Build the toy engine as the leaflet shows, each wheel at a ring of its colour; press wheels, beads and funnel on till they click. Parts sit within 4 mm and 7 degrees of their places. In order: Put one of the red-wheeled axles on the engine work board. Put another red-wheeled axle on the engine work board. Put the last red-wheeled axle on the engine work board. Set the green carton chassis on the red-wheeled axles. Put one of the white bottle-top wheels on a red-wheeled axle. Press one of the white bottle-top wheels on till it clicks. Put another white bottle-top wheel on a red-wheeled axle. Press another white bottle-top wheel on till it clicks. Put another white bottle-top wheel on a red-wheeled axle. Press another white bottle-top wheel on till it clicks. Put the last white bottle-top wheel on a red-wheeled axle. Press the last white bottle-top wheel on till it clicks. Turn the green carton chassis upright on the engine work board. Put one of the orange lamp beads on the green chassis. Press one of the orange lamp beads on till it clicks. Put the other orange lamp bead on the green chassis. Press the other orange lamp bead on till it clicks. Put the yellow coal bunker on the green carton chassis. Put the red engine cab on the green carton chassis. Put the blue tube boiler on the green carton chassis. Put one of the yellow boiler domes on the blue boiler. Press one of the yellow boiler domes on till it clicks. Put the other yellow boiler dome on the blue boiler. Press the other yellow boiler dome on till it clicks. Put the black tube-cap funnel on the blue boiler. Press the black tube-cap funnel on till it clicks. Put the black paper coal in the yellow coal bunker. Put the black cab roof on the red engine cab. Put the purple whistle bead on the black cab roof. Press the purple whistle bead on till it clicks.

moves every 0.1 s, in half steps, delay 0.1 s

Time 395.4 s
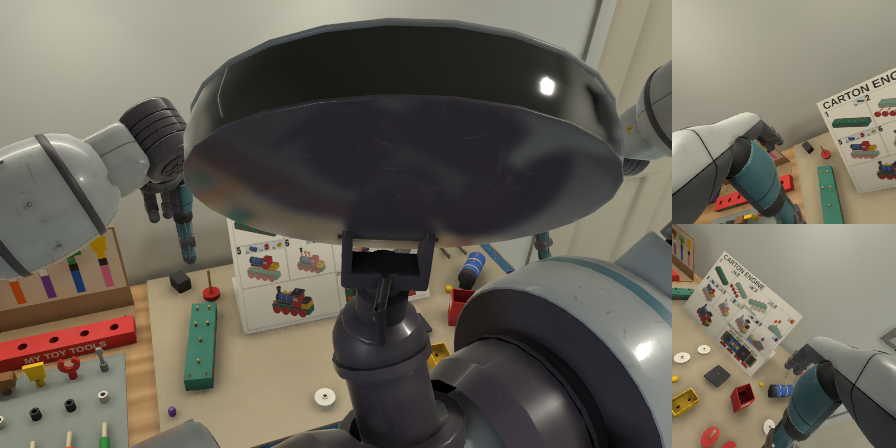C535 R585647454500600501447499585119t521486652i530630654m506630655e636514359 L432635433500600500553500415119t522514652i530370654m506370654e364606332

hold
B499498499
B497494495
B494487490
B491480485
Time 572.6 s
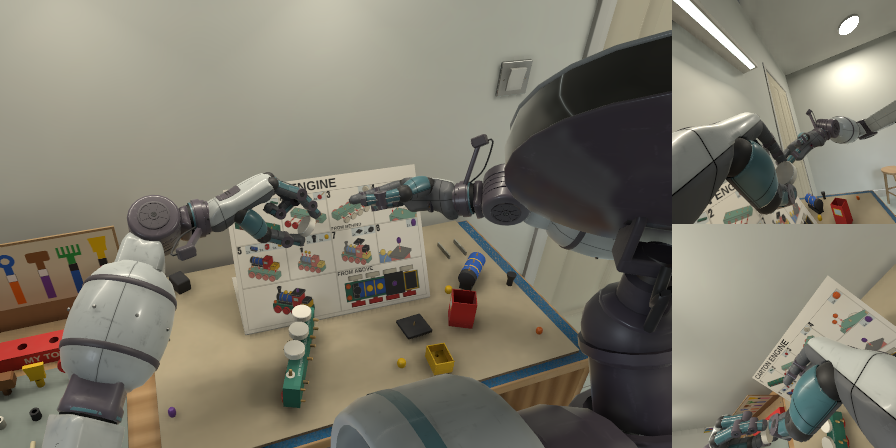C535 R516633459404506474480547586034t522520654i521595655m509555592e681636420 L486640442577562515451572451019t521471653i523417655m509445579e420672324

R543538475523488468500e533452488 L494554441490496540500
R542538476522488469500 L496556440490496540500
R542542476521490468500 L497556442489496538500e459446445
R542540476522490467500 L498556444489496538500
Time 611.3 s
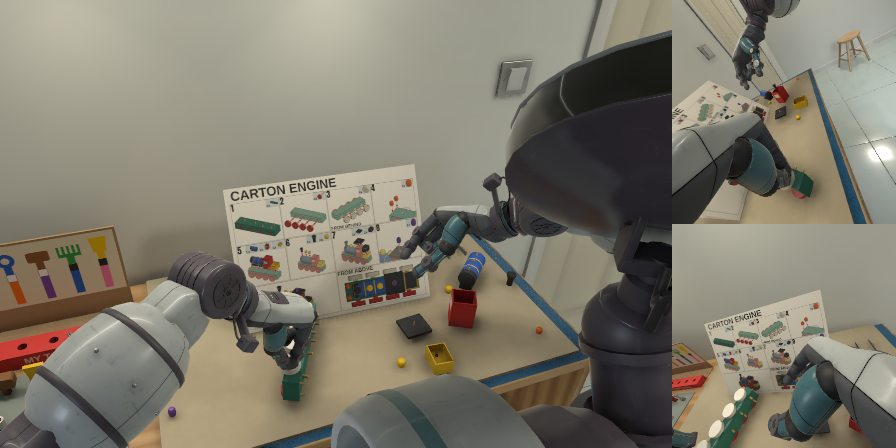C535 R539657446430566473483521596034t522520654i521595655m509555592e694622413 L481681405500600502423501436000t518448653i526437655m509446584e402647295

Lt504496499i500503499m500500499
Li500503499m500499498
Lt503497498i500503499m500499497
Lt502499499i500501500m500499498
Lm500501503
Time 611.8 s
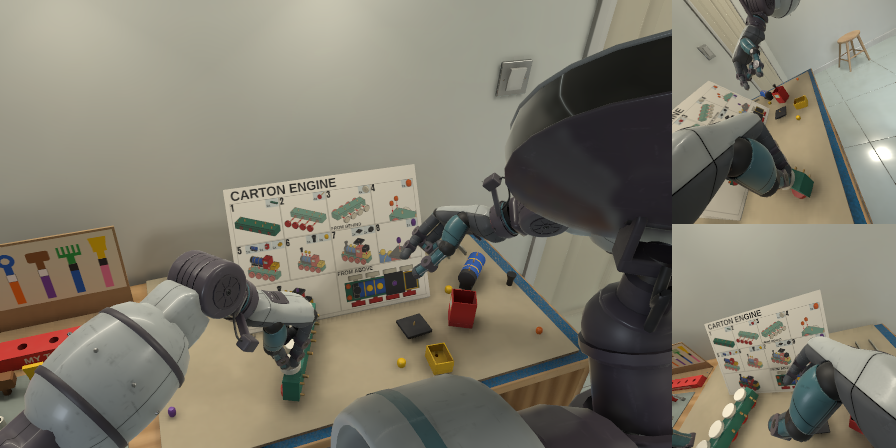C535 R539657446430566473483521596034t522520654i521595655m509555592e694622413 L481681405500600502423501436000t518450653i526436655m509445581e402647295

Lt502498499i500501499
Lt502502500i500496501m500501505
Lt502513500i498483502m500500507
Lt502521500i498479501m500499508
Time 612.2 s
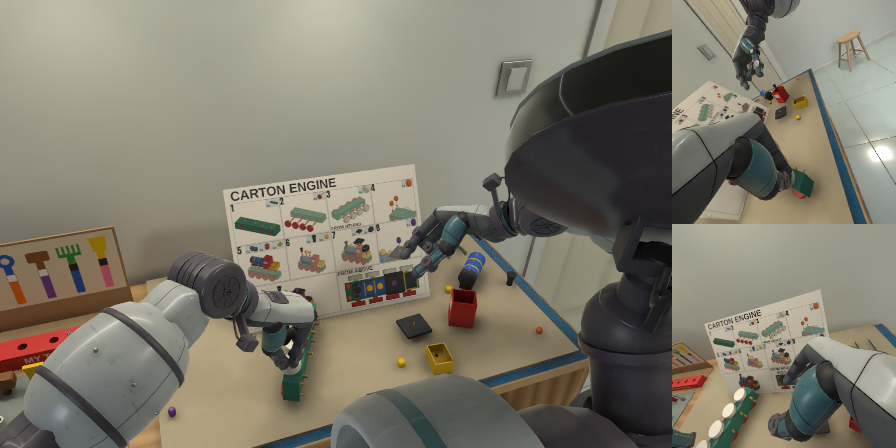C535 R539657446430566473483521596034t522520654i521595655m509555592e694622413 L481681405500600502423501436000t519453653i526437655m509446584e402647295

Lt501521500i497479500m500500507
Lt501513500i498483498
Li498490499
Lt501501500i499495499
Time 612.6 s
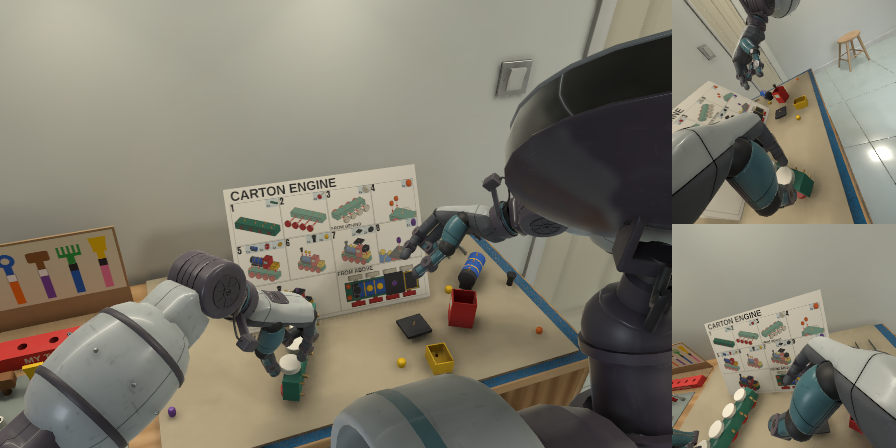C535 R539657446430566473483521596034t522520654i521595655m509555592e694622413 L481681405500600502423501436023t520473653i524415656m509446592e402647295

hold
Lt500499500
Li499500500
L499502510i499501500
L498506522
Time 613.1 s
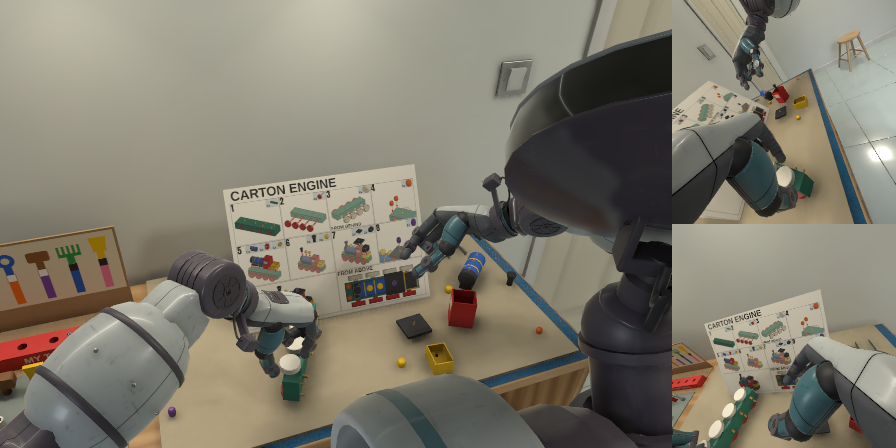C535 R539657446430566473483521596034t522520654i521595655m509555592e694622413 L481681405500600502423501436025t521474653i522410655m509446593e402647295

L499512519i500501500
L499516510
L498518501
L499518498
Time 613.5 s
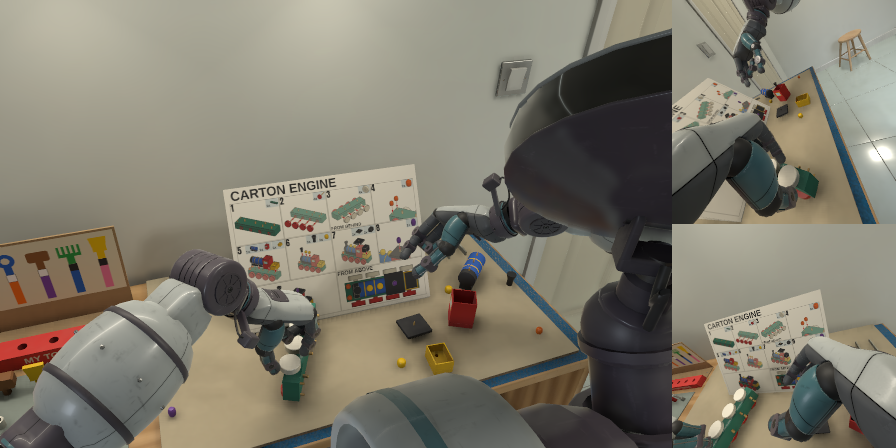C535 R539657446430566473483521596034t522520654i521595655m509555592e694622413 L481684408500600502423501436025t521474653i522410655m509446593e403649297

L501514497
L500506500
hold
hold
